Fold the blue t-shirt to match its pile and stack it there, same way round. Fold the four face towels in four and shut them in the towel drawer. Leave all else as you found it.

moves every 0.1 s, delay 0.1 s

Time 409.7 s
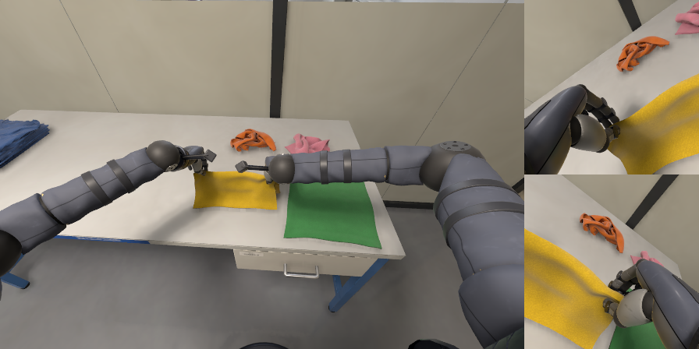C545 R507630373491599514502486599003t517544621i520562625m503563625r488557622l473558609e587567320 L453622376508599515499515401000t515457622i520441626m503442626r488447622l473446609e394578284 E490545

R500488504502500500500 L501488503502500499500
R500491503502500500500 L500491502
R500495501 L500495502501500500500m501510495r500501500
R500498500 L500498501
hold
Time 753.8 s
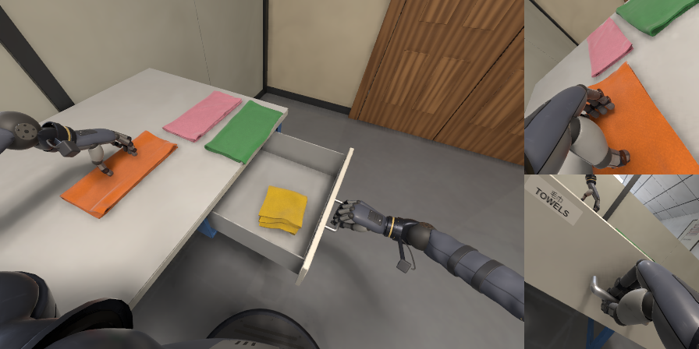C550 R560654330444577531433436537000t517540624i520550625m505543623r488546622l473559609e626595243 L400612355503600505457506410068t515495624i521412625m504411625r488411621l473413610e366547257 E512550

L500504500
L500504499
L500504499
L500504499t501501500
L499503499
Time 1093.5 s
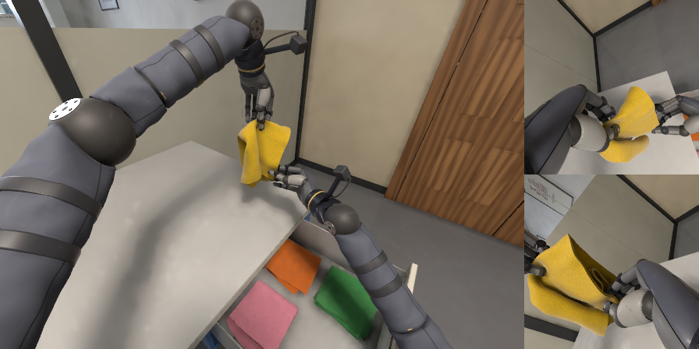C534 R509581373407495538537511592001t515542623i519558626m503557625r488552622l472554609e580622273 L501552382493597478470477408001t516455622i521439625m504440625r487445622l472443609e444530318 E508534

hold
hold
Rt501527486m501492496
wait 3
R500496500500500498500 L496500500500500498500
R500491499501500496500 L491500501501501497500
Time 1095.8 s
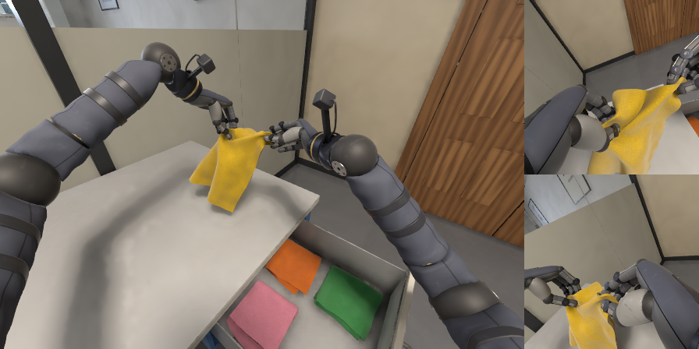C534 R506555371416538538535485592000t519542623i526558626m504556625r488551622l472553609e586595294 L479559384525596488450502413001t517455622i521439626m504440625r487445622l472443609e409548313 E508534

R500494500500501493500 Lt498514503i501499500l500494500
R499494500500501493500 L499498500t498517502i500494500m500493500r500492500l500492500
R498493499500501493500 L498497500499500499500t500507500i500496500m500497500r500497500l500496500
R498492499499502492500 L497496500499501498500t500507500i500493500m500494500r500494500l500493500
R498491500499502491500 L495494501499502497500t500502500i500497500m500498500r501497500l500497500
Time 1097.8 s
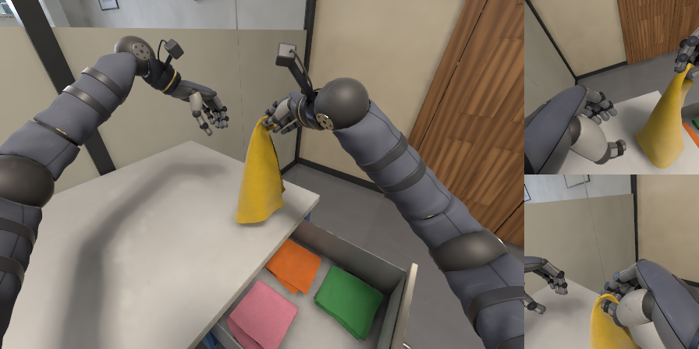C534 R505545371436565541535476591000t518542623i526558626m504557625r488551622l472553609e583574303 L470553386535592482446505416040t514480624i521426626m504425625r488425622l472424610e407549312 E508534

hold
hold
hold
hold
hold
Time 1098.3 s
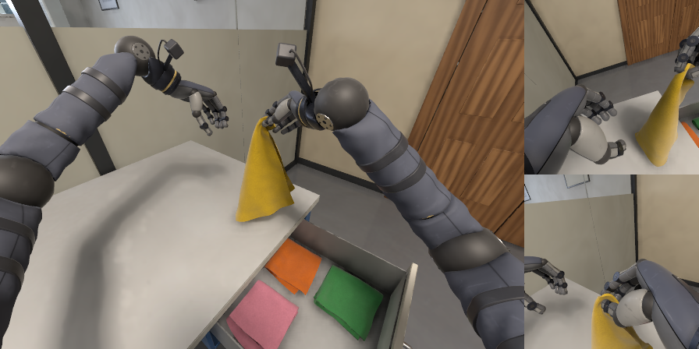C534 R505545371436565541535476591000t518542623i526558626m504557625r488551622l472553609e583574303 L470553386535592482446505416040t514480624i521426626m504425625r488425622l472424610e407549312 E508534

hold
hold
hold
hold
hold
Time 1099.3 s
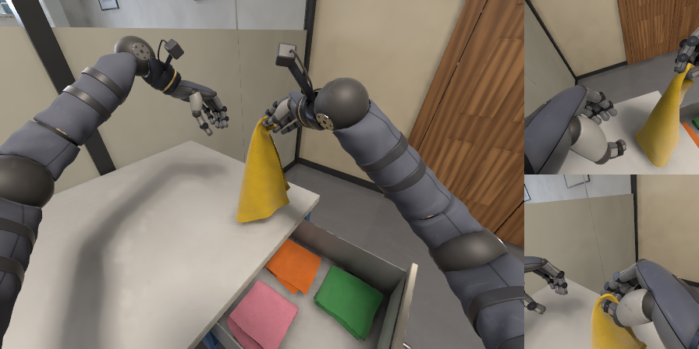C534 R505545371436565541535476591000t518542622i526558626m504557625r488551622l472553609e583574303 L470553386535592482446505416040t514480624i521426626m504425625r488425622l472424610e407549312 E508534

hold
hold
hold
hold
hold
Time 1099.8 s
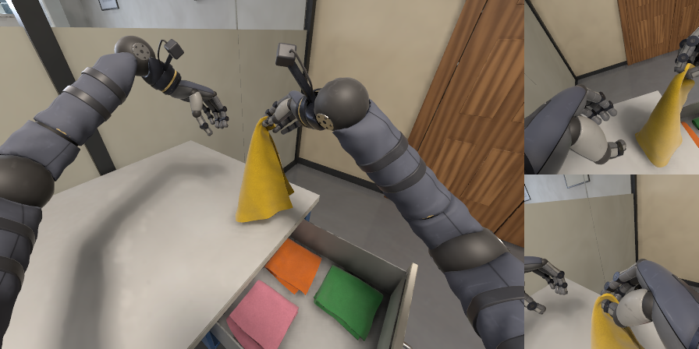C534 R505545371436565541535476591000t518542622i526558626m504557625r488551622l472553609e583574303 L470553386535592482446505416040t514480624i521426626m504425625r488425622l472424610e407549312 E508534

hold
hold
hold
hold
hold
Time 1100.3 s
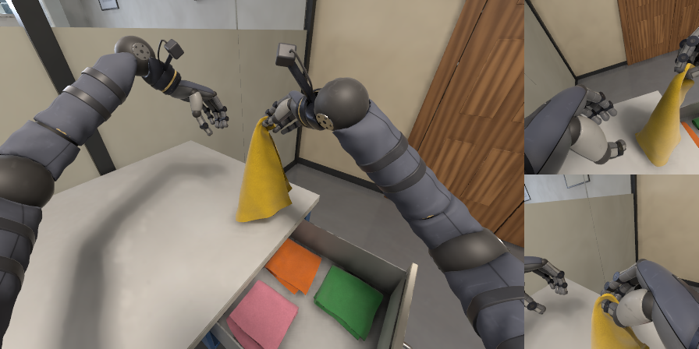C534 R505545371436565541535476591000t518542622i526558626m504557625r488551622l472553609e583574303 L470553386535592482446505416040t514480624i521426626m504425625r488425622l472424610e407549312 E508534

hold
hold
hold
hold
hold
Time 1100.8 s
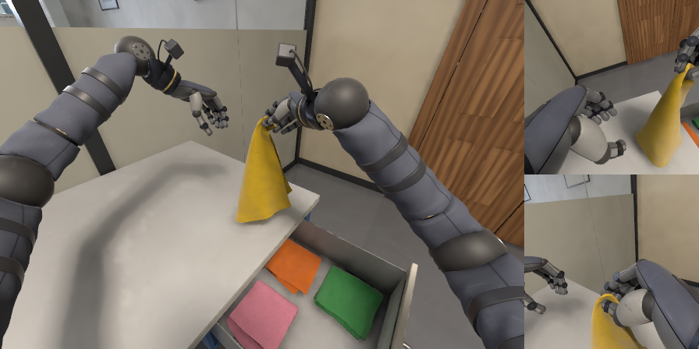C534 R505545371436565541535476591000t518542622i526558626m504557625r488551622l472553609e583574303 L470553386535592482446505416040t514480624i521426626m504425625r488425622l472424610e407549312 E508534

hold
hold
hold
hold
hold
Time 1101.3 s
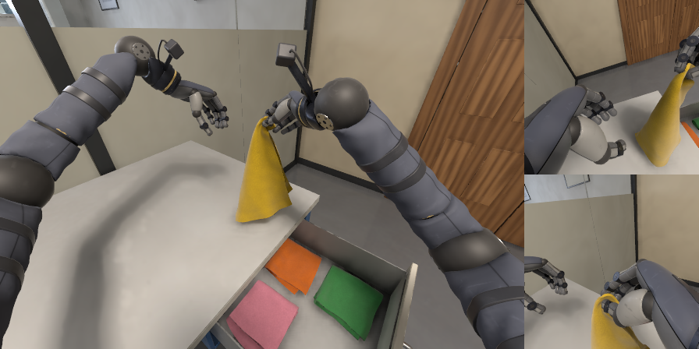C534 R505545371436565541535476591000t518542622i526558626m504557625r488551622l472553609e583574303 L470553386535592482446505416040t514480624i521426626m504425625r488425622l472424610e407549312 E508534

hold
hold
R500498500500500499500 L497500500500499499500
R499497500500501498500 L494500501500498497500
R499496499500501497500 L490502501500496495500
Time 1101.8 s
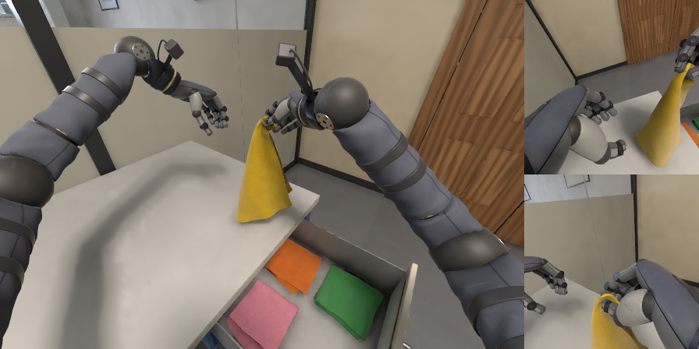C534 R505545371436565541534476591000t518542622i526558626m504557625r488551622l472553609e583573303 L470553386536592483446505416040t514480624i521426626m504425625r488425622l472424610e407549312 E508534

R499495500499502496500 L488503501500495494500m500501500e486506493
R498494501499503495500 L485503501500493493500e481508488
R498493500499503494500 L483505501501492492500e479510487
R497492500499503493500 L482507501501491491500
R497491500499503493500 L483508500500491490500
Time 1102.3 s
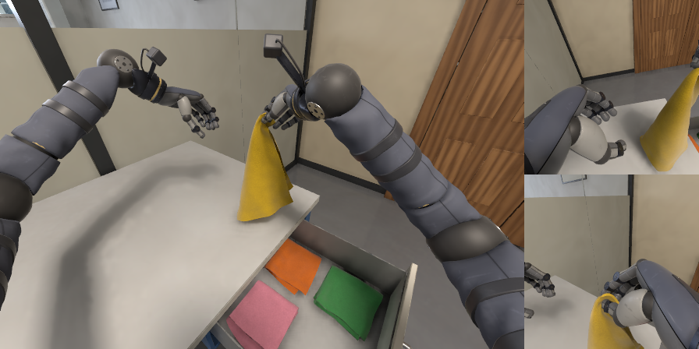C534 R504543371444571543536474590000t518543622i526558626m504557625r488551622l472553609e580568305 L463555387548587488457511410040t514481624i521426626m504426625r488425622l472424610e398553307 E508534

R498492500498504493500t501526487 L484509499499492490500
R498492500498504492500 L485510497499492491500
R497491500498504492500 L486511496500491491500
R497491500497504492500l500499500 L487512495499491491500t501499500i500501500r500501500l500501500
R496492500497504491500e492474500 L489513493499492491500
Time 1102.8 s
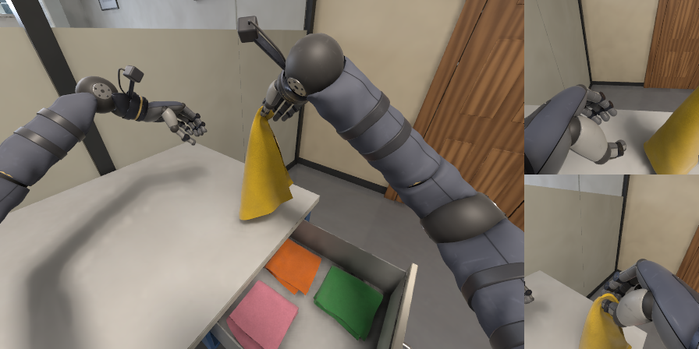C534 R503538371457579544539472588000t518543622i526558626m504557625r488551622l472553609e574558306 L455560386564577497475517405040t514481624i521426626m504426625r488425622l472424609e388561298 E508534

R497492501497504491500e492469499 L491513492499492490500
R498492501497505491500e491473498 L492515490498492490500
R497492500497505491500e486473498 L493516489497492491500m500501500
R496493500496505491500e485475497 L494518488497493491500
R496493500496505490500e485474495 L495519488497493491500
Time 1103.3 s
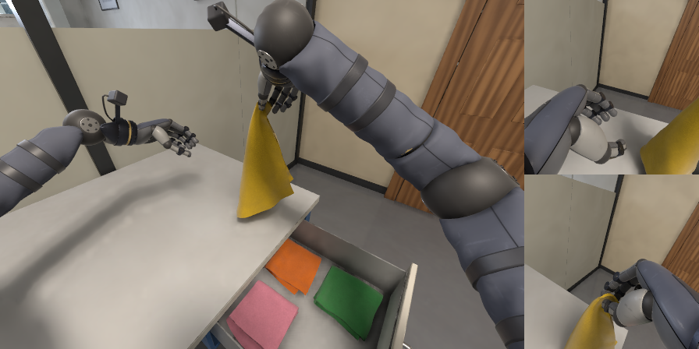C534 R502535372475588542541470586000t517543622i526558626m504557625r488551622l472552609e568543306 L451568382576564506494517402038t515480625i521427625m504426625r488426622l472424609e378566286 E508534

R496494500496504490500t502526487e484473494 L496520487496493491500
R497493500496504491500e484473493 L497520486495493491500t500498500i500501500
R497494500496505491500m500491496r500499500e482474492 L498521486495493491500t500499500
R497495500496505491500e481476491 L499521486495493491500
R497495501496504492500e482481491 L500519487495494492500
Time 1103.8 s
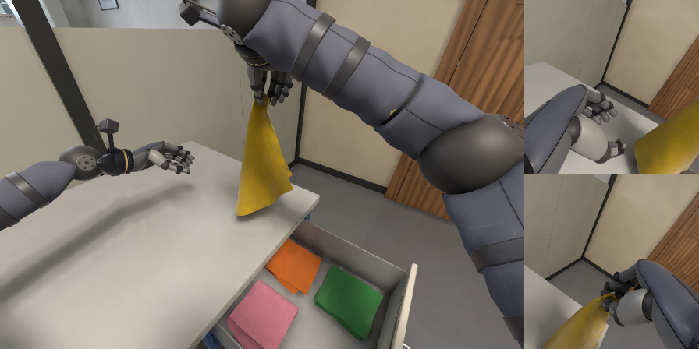C534 R501532372495593536543470585000t517544622i526558626m504557625r488551622l472552609e559529303 L449578375585551513510509401036t515479625i521428625m504427625r488426622l472424609e372567275 E508534

R497496501497503494500e484486493 L501516489496495494500
R498497500498502495500e488490494 L502511491497497495500
R499498500499501497500m501490496 L502508494498498497500
L501504497499499498500
L500501499
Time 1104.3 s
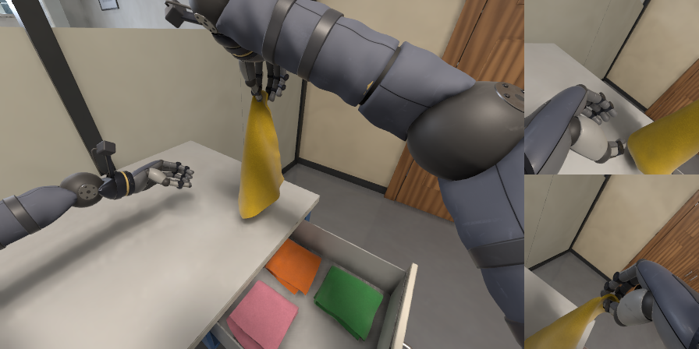C534 R500530372508595531544469584000t516544622i526558626m503558625r488550622l472552609e551522299 L450586370589542517519501402036t515479625i521428625m504427625r488426622l472424609e370566269 E508534

R501499500500500500500i494480492
Rt503526487
hold
Rr500499500l500499500
Rm501489495
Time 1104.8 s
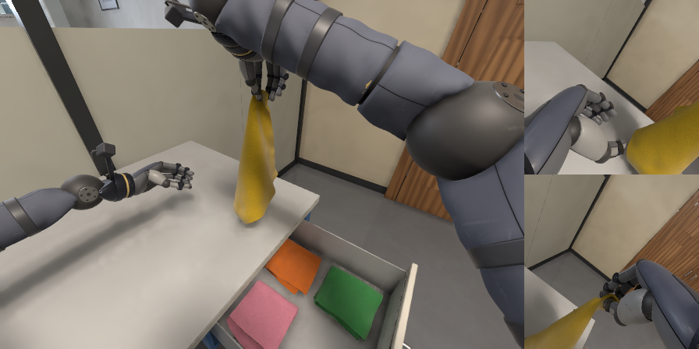C534 R500530372508595530544469584000t516544622i527555626m504557626r488550622l472552609e551521299 L450586370590541517519500402036t515479625i521428625m504427625r488426622l472424609e369566269 E508534

hold
hold
hold
hold
hold
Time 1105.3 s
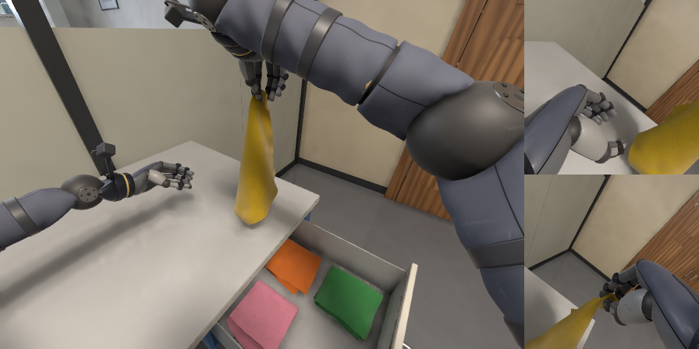C534 R500530372508595531544469584000t516544622i527555626m504557626r488549622l472551609e551521299 L450586370589541517519500402036t515479625i521428625m504427625r488426622l472424609e370566269 E508534

hold
hold
hold
hold
hold
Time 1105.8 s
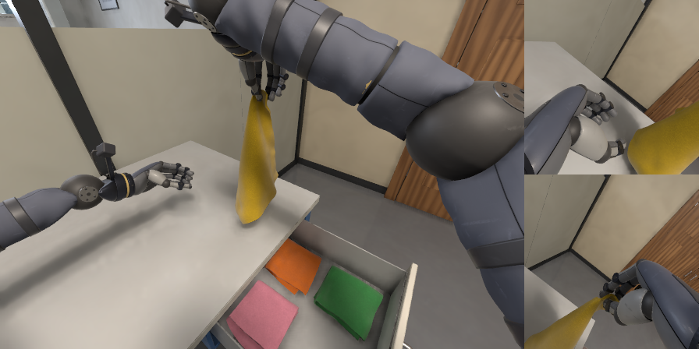C534 R500530372508595531544469584000t516544622i527555626m504557626r488549622l472551609e551521299 L450586370590541517519500402036t515479625i521428625m504427625r488426622l472424609e370566269 E508534

hold
hold
hold
hold
hold
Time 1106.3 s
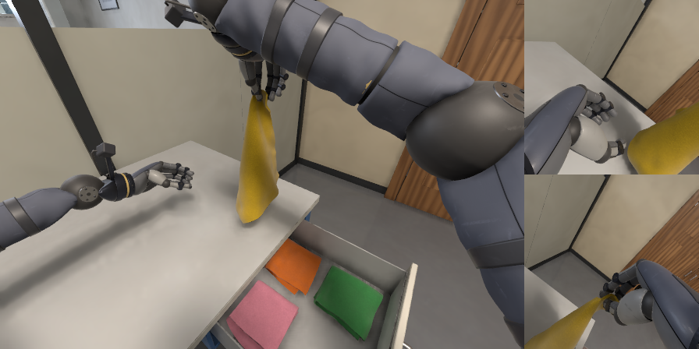C534 R500530372508595531544469584000t516544622i527555626m504557626r488549622l472551609e551521299 L450586370590541517519500402036t515479625i521428625m504427625r488426622l472424609e370566269 E508534

hold
hold
hold
hold
hold
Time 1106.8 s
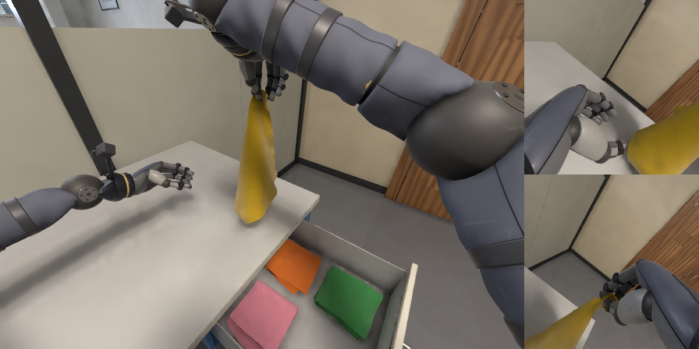C534 R500530372508595531544469584000t515544622i527555626m504557626r488549622l472551609e551521299 L450586370589541517519500402036t515479625i521428625m504427625r488426622l472424609e370566269 E508534

hold
hold
hold
hold
hold
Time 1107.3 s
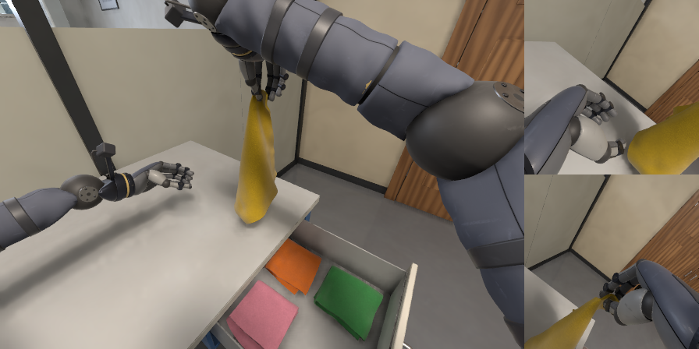C534 R500530372508595531544469584000t515544622i527555626m504557626r488549622l472551609e551521299 L450586370589541517519500402036t515479625i521428625m504427625r488426622l472424609e370566269 E508534

hold
hold
hold
hold
hold
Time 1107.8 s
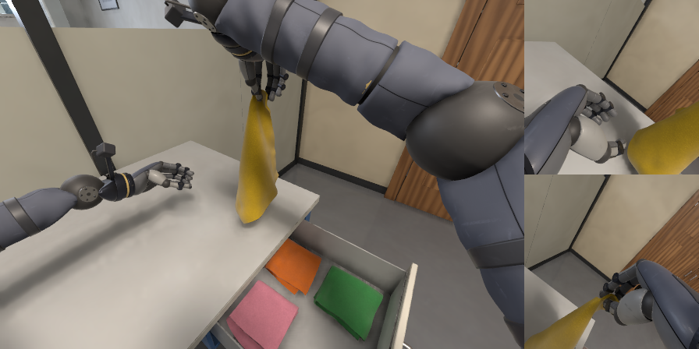C534 R500530372508595531544469584000t515544622i527555626m504557626r488549622l472551609e551521299 L450586370589541517519500402036t515479625i521428625m504427625r488426622l472424609e370566269 E508534

hold
hold
hold
hold
hold
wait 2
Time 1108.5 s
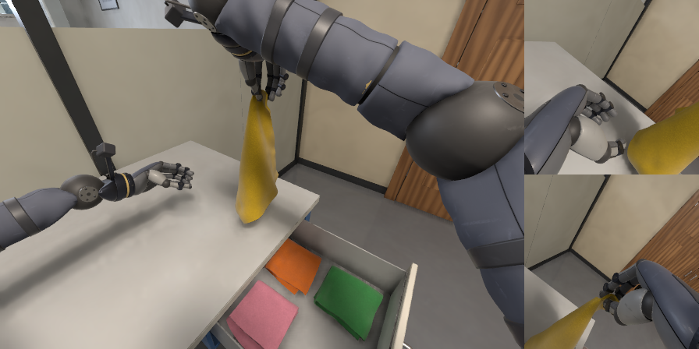C534 R500530372508595531544469584000t515544622i527555626m504557626r488549622l472551609e551521299 L450586370589541517519500402036t515479625i521428625m504427625r488426622l472424609e370566269 E508534

hold
hold
hold
hold
hold
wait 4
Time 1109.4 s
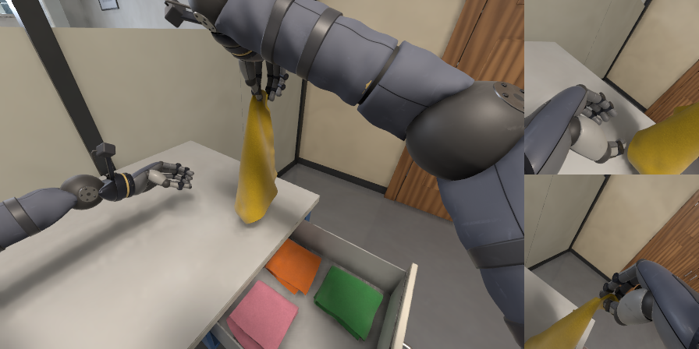C534 R500530372508595531544469584000t515544622i527555626m504557626r488549622l472551609e551521299 L450586370589541517519500402036t515479625i521428625m504427625r488426622l472424609e370566269 E508534

hold
hold
hold
hold
hold
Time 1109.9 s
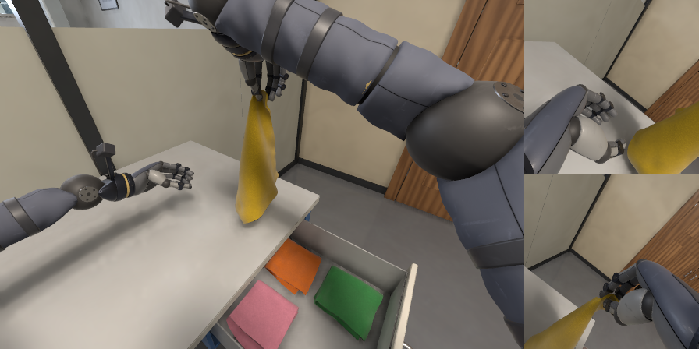C534 R500530372508595531544469584000t515545622i527555626m504557626r488549622l472551609e551521299 L450586370589541517519500402036t515479625i521428625m504427625r488426622l472424609e370566269 E508534

hold
hold
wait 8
R500500499500499500500e502496498
R500499499500497500500e506494497
R501498498500495500500e509495498
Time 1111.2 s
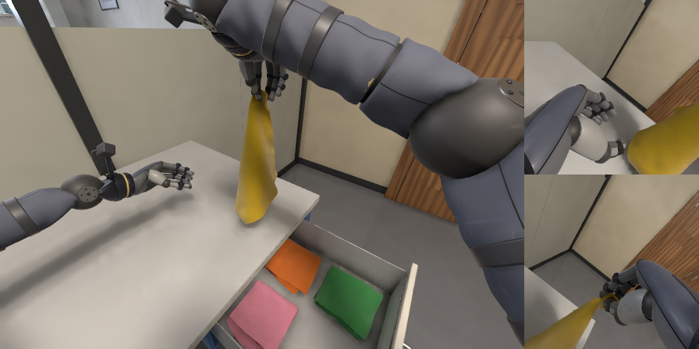C534 R500530372507595531543469585000t515545622i527555626m504557626r488549622l472551609e552521299 L450586370590541517519500402036t515479625i521428625m504427625r488426622l472424609e370566269 E508534

R501499498500493500500e512495498
R501498498500491500500e516494497
R501497497500489500500e517493497
R501498497500489500500
R500499497500489500500
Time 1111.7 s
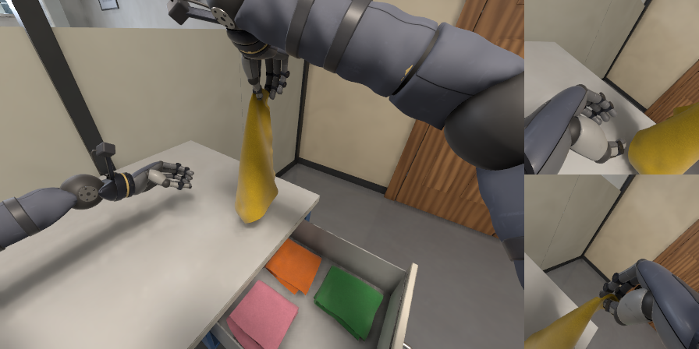C534 R500529371503595532529469591000t516545622i527555626m504557626r488549622l472551609e559517297 L450586370590541517519500402036t515479625i521428625m504427625r488426622l472424609e370566269 E508534

R500499497500489500500
R501499497499489501500
R501498497499489501500
R501498498500489500500e514501499
R500499498500489500500
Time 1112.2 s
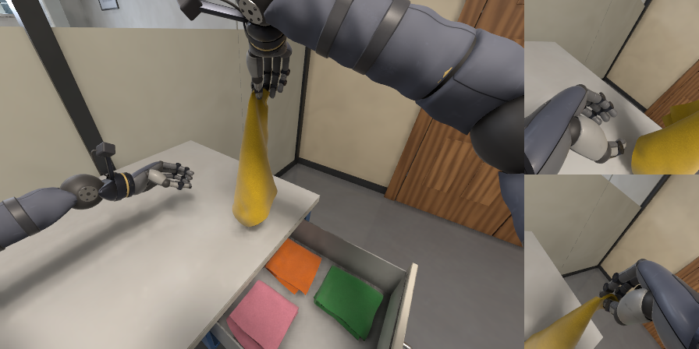C534 R500528369496595531509470595000t516545622i527555626m504557625r488549622l472551609e567519298 L450586370589541517519500402036t515479625i521428625m504427625r488426622l472424609e369566269 E508534

R500499497500489500500
R501499497500489500500
R501499497500489501500
R501499498500489501500
R501500498500489500500
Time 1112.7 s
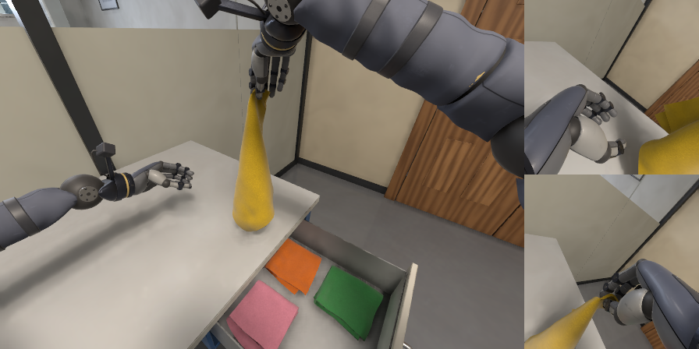C534 R500528368489595530490469595000t516545622i527556626m504557625r488549622l472551609e574522298 L450586370589541517519500402036t515479625i521428625m504427625r488426622l472424609e369566269 E508534

R501500498500489500500
R500499497500489500500
R500500497500489500500
R500500498500489500500
R501500498500489500500
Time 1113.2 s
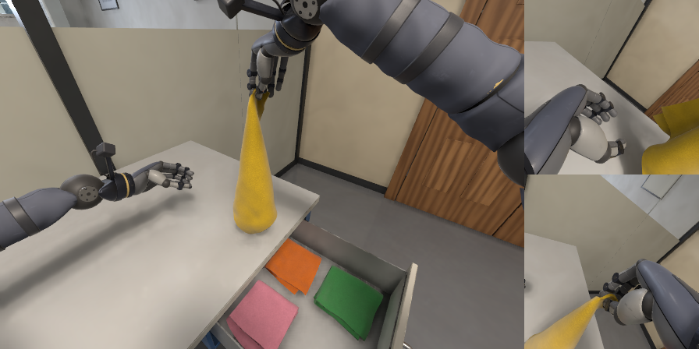C534 R500528367484595527470469590000t516545622i527556626m504556625r488549622l472551609e579526299 L450586370589541517519500402036t515479625i521428625m504427625r488426622l472424609e369566269 E508534

R501500498500489501500
R501500498500489501500
R500500498500489500500
R500500498500489500500
R500500498500489500500
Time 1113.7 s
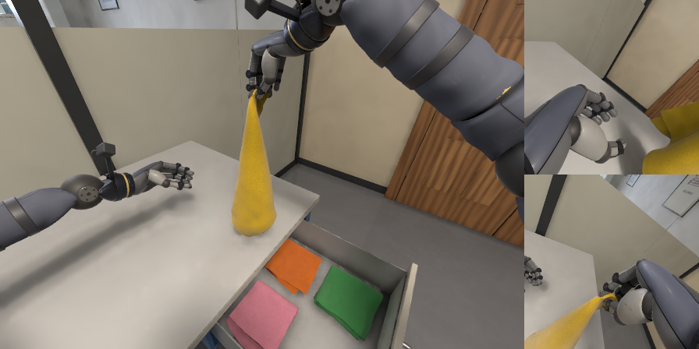C534 R500528365478595523452469582000t517545622i527556626m504556625r488549622l472551609e582530299 L449586370589541517519500402036t515479625i521428625m504427625r488426622l472424609e369566269 E508534

R500501498500489500500e502503501
R501501498500489500500
R501500498500489500500
R500501498500489501500
R500502498500489501500
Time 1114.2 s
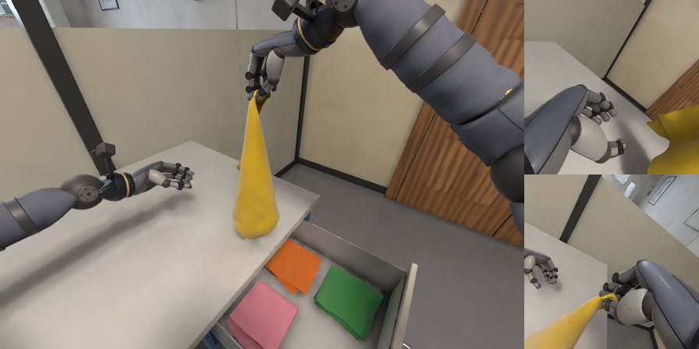C534 R500528364474595518436469570000t517545622i528556626m504556625r488549622l472551609e583533300 L449586370589541517519500402036t515479625i521428625m504427625r488426622l472424609e369566269 E508534

R501501498500489500500
R500501498500491500500
R500501498499492500500
R500500498500494500500
R500500499500496500500t502526486m501491496
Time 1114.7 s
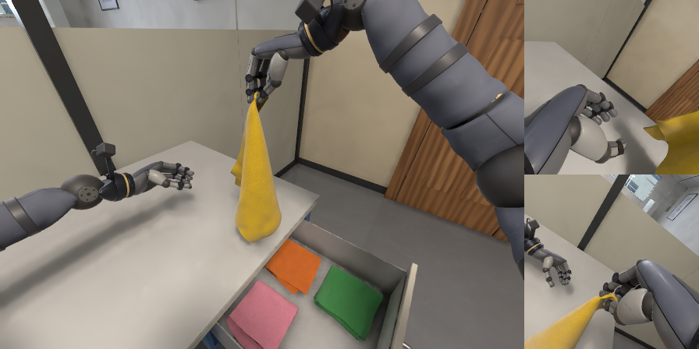C534 R500529363471595513424469558000t517545622i528556626m504555625r488549622l472551609e582537302 L450586370589541517519500402036t515479625i521428625m504427625r488426622l472424609e369566269 E508534

hold
R500500500
hold
hold
hold
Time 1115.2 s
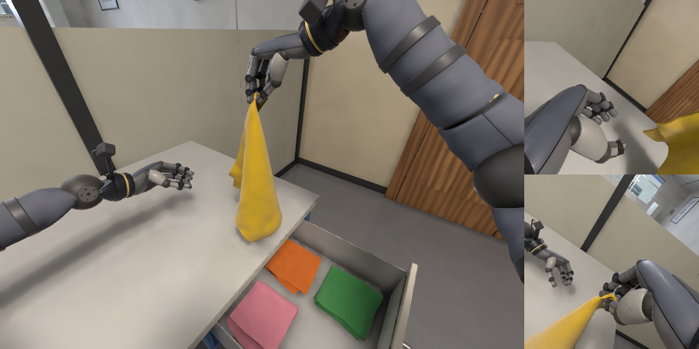C534 R499529363471595512423469556000t517545622i528556626m504555625r488549622l472551609e581537302 L450586370589541517519500402036t515479625i521428625m504427625r488426622l472424609e370566269 E508534

hold
hold
hold
hold
hold
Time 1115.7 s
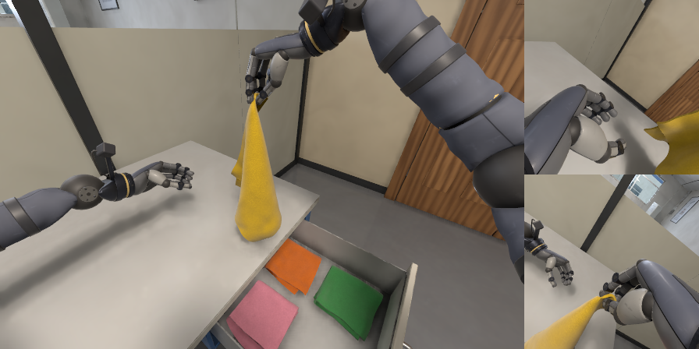C534 R499529363471595512423469556000t517545622i528556626m504555625r488549622l472551609e581537302 L450586370589541517519500402036t515479625i521428625m504427625r488426622l472424609e369566269 E508534

hold
hold
hold
hold
hold
hold
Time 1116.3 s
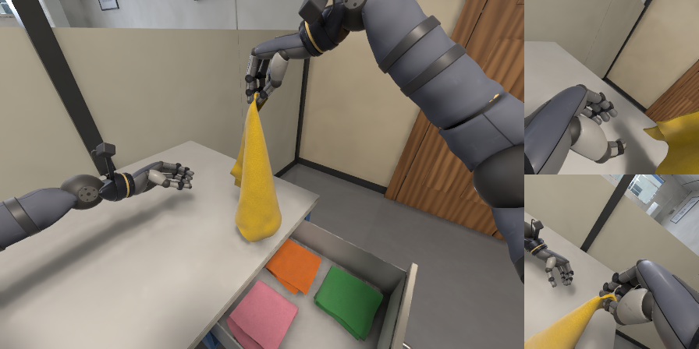C534 R499529363471595512423469556000t517545622i528556626m504555625r488549622l472551609e581537302 L450586370589541517519500402036t515479625i521428625m504427625r488426622l472424609e369566269 E508534

hold
hold
hold
hold
hold
hold
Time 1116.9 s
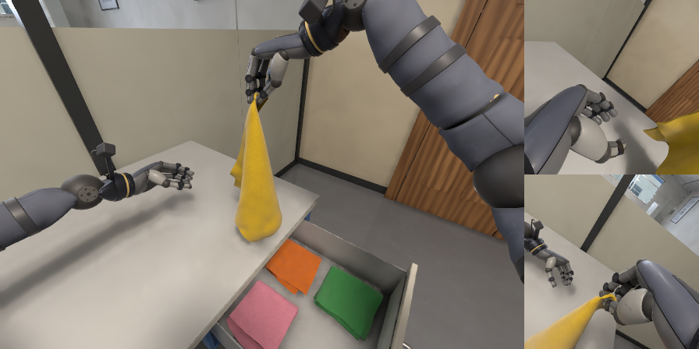C534 R500529363471595512423469556000t517545622i528556626m504555625r488549622l472551609e581537302 L450586370589541517519500402036t515479625i521428625m504427625r488426622l472424609e369566269 E508534

hold
hold
hold
hold
hold
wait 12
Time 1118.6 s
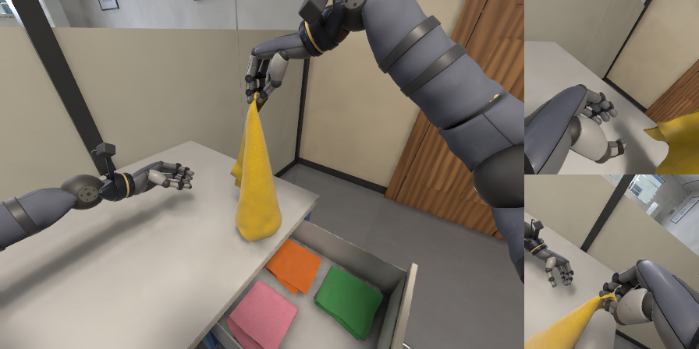C534 R499529363471595512423469556000t517545622i528556626m504555625r488549622l472551609e581537302 L450586370589541517519500402036t515479625i521428625m504427625r488426622l472424609e369566269 E508534

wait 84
R500500500501500499500
R500500499502500497500
R499499499503500496500
R499499499505501496500
R499500499506501494500
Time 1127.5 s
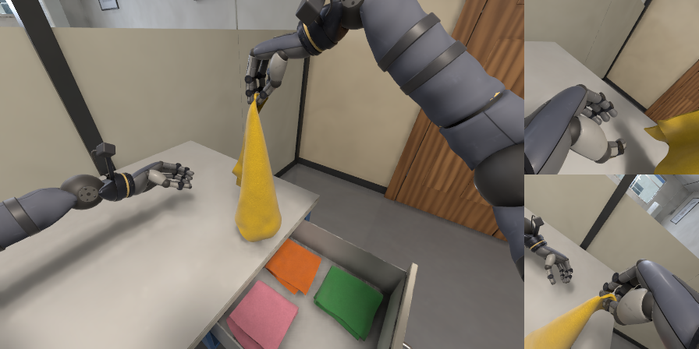C534 R499529363474595515422470555000t517545622i528556626m504555625r488549622l472551609e581536302 L450586370589541517519500402036t515479625i521428625m504427625r488426622l472424609e369566269 E508534

R499500500507501493500
R498499500507502493500
R498499499507502493500
R499500499507501493500
R499500499507501493500i492481492
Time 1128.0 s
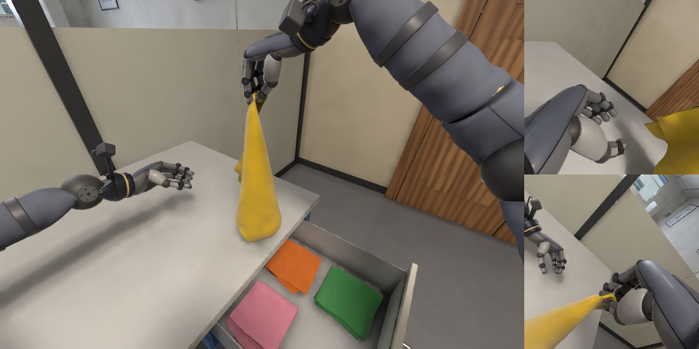C534 R499529364486595528420473554000t517545623i528556626m504555625r488549622l472551609e581533301 L450586370590541517519500402036t515479625i521428625m504427625r488426622l472424609e370566269 E508534

R499500500508501492500
R498500500508500492500i493480491
R498500499507500493500
R499500499507501494500i498477490
R500500500507501494500
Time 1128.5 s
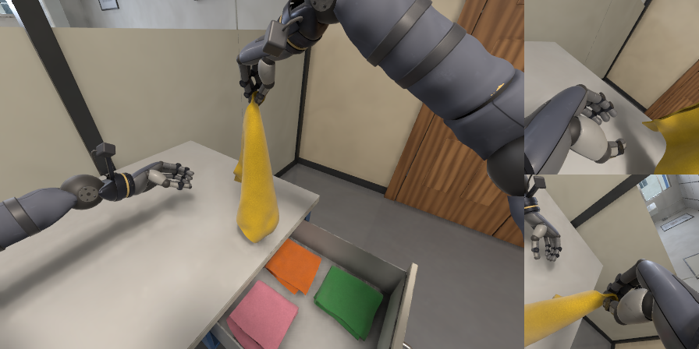C534 R499529364500591541417477551000t517546622i520560627m503555625r488549622l472551609e580530300 L450586370590541517519500402036t515479625i521428625m504427625r488426622l472424609e370566269 E508534

R500500500506501495500e501493497
R499500499504500497500l500499500
R499500499502500498500
R500500500501500499500
hold
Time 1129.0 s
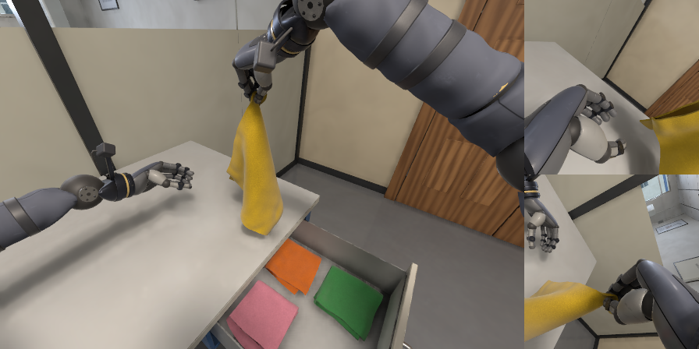C534 R499529364508587549416479550000t517546622i517560627m503554625r488549622l472551609e580528299 L450586370590541517519500402036t515479625i521428625m504427625r488426622l472424609e370566269 E508534

hold
hold
hold
hold
R501499499
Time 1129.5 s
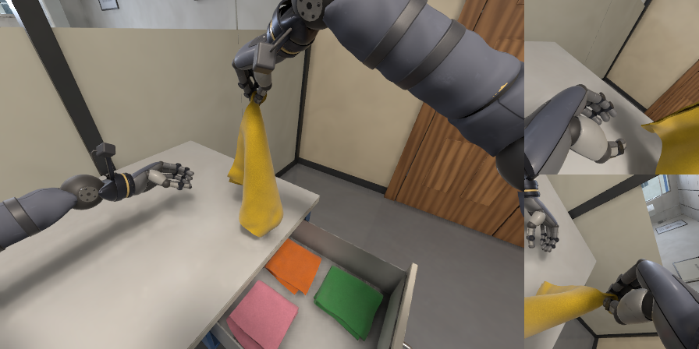C534 R499529364508587549416479550000t517546622i517560627m503554625r488549622l472550609e580528299 L450586370589541517519500402036t515479625i521428625m504427625r488426622l472424609e370566269 E508534

hold
hold
hold
R500500500
hold
